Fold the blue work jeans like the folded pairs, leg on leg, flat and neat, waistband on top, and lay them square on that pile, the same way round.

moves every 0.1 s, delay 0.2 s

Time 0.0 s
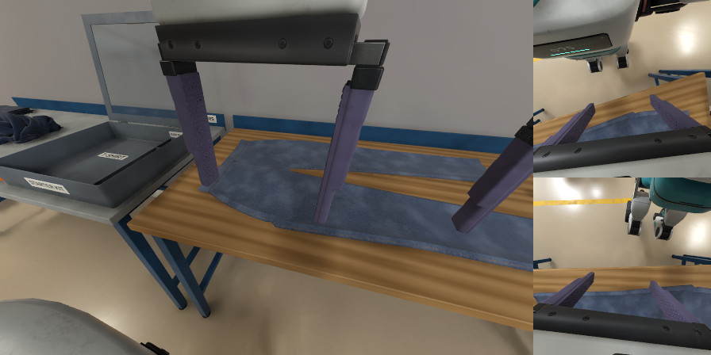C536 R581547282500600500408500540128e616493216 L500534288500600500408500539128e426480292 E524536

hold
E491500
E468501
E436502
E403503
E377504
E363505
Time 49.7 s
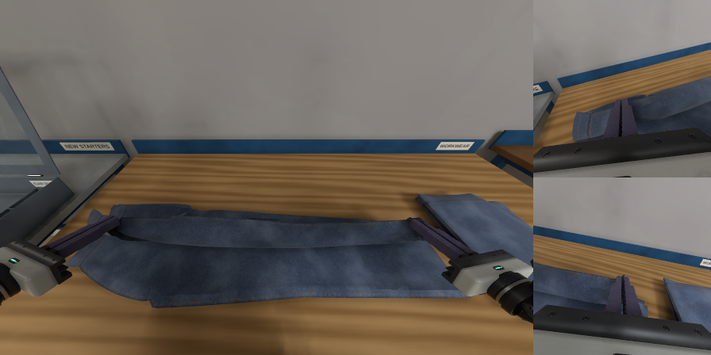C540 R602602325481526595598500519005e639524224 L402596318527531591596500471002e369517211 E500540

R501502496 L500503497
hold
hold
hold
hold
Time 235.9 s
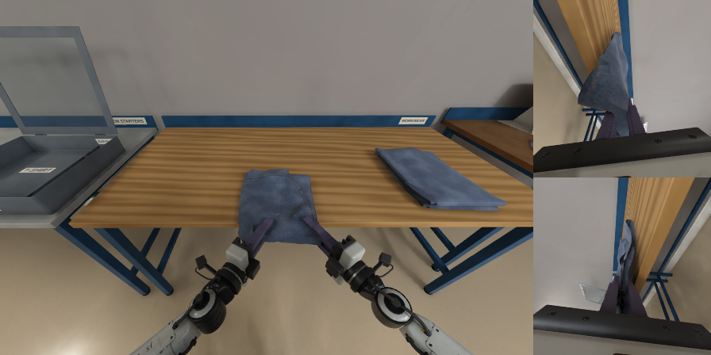C540 R531616335447509585499599489016e612599220 L503617334547510588499401512018e415611226 E500540

R501485501492500499500e519471525 L500484502493500500500
R500483503492500500500 L499481503492500500500
R500481505491500500500 L500479504491500500500
R501478506490500500500 L500477506490500501500
R501476507490500500500 L500475508490501500500
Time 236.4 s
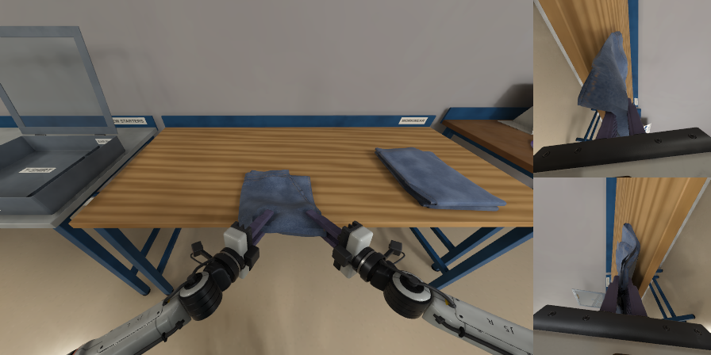C540 R532609336448522583500597475015e627580237 L503609336548522585499403526018e407606239 E500540

R500474509489500500500 L500473509490501500500
R500472511489500500500 L499472510489500500500
R501471512489500500500 L500470511489500500500
R501469512489500500500 L500469512490500500500
R500468513490500500500 L499468513490500500500
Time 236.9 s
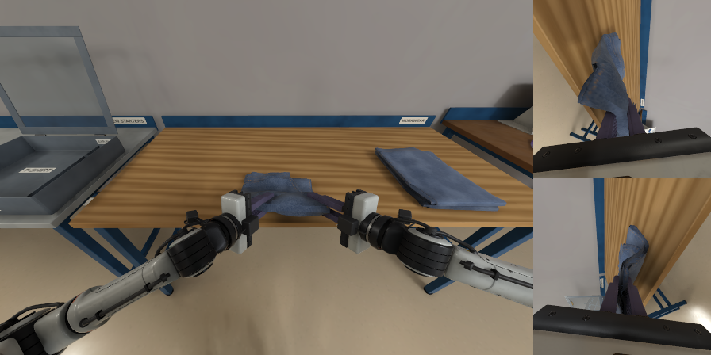C540 R532595341449538577501590457015e632564250 L503595341548538579499410544018e406597258 E500540

R500467514490500500500 L499467514490500500500
R500467515490500501500 L499467515490500500500
R500467515490500501500 L500467516490500500500
R500467515490501500500 L499466516491500500500
R500466515491501500500 L499466515492500500500
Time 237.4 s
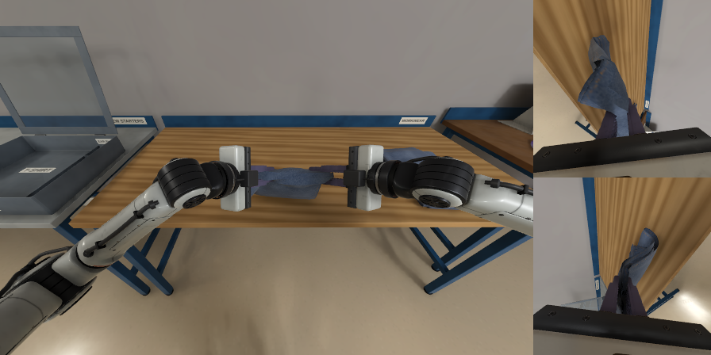C540 R532577349448552568502580441015e630552261 L503578348548552570499420560018e411584276 E500540

R499467514493500500500 L499467514493500500500e508467522
R500468512494500501500 L500468512494500500500e507468519
R500469510495500501500 L500469511496500500500
R500470509496500500500 L500470509497500500500
R500472508497500500500 L499472508497500500500
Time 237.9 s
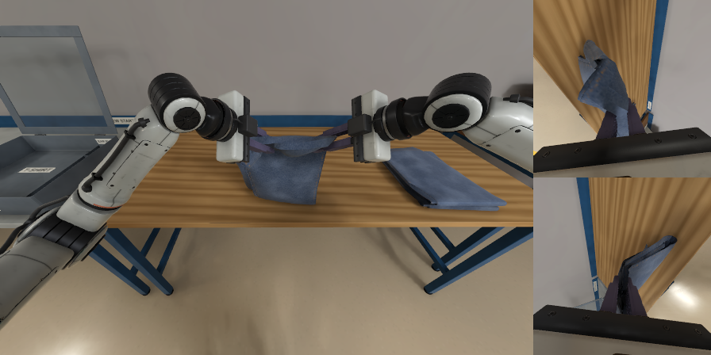C540 R532559357449561560502571430015e624544272 L503560356549561562498429571017e417567289 E500540

R500474507497500500500e491485510 L499473507497500500500e504488505
R500476506497501500500 L500475506497500500500e510479508
R500477506498501500500 L500477506
R500479505498500500500 L500478505498499500500
R500480504498500501500 L500480504
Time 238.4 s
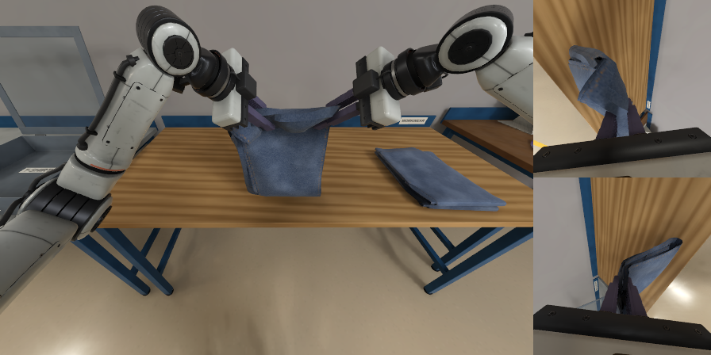C540 R532545361449565557502567426015e618536279 L503546361549565559499433575017e422556295 E500540

R501482503 L499482504499500500500
R500484503499500500500 L499484503
R500486502 L499485502499500500500
R500487502499500500500 L499486501
R501488502 L500487501
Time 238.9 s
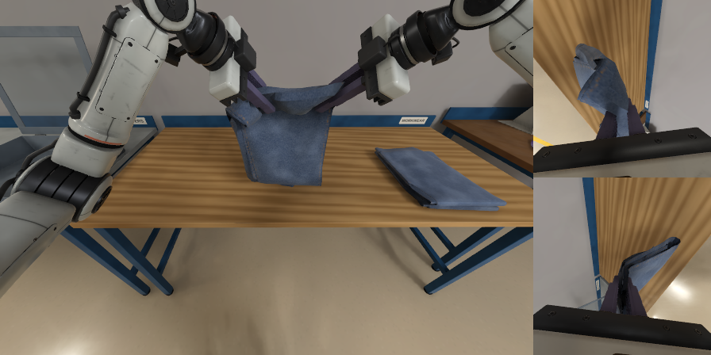C540 R532536363449566555502565424015e614532283 L503536363549566557498435576017e426547298 E500540

R501489501 L500489502
R500490501 L500490501
R500490501 L499490500
R500492500 L499491500
L500495500
